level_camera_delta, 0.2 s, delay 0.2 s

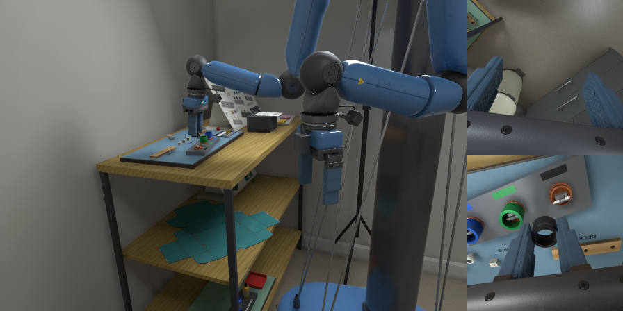R -150 251 1110, -12 99 5, -38 0 -93, 29. L 155 261 587, 0 100 0, 24 0 -97, 94. Base. Camera 1200, -1 30 95, 100 5 0

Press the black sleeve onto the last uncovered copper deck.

R511508470499500500471 L500500500 B500500500
